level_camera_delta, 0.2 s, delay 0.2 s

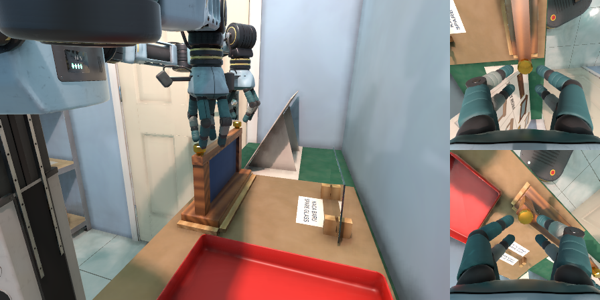R -34 116 464, -1 100 0, -37 0 93, 34, tips 19 -25 131, 19 26 131, -19 26 131, -19 -26 131. L 44 116 726, 0 100 0, -91 0 41, 34, tips 19 25 131, 19 -25 131, -19 -26 131, -19 26 131. Base. Camera 328, 0 29 96, 100 1 0

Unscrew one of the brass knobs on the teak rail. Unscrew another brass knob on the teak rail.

R500514500500504499484t500506500i500491500m500492499r500508499 L502515500499513499482t500492500i500509500m500509500r500491500 B500500500
